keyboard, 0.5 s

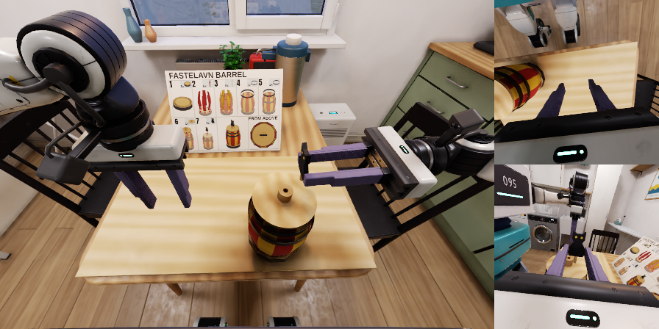R 109 254 215, -99 12 -2, -2 -1 100, 41. L -155 322 189, 0 100 -1, -100 0 -3, 60. Base. Head 0 49. Camera 538, 0 75 66, 100 0 0

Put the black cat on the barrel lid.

R> a22 f1 s18 j6 x39
